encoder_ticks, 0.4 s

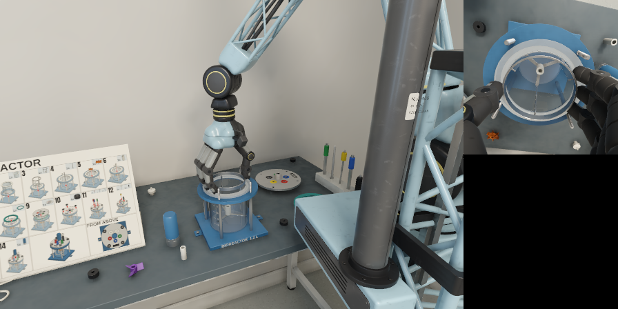R joints -28 13 24 128 -8 40 -50, 360 367 169, 0 1 -100, -30 95 1, 103, tips 0 -65 176, 30 53 178, 0 61 178, -30 53 178. Torso joints 453. Base. Camera -378 473 535, 92 -15 -37, -18 -98 -4
1727,2194,2326,3509,1962,2500,1484,103,0,-65,176,30,53,178,0,61,178,-30,53,178,453,0,0,2048

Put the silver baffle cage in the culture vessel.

1722,2196,2325,3508,1954,2502,1493,107,0,-68,176,30,55,178,0,64,178,-30,55,178,452,0,0,2048
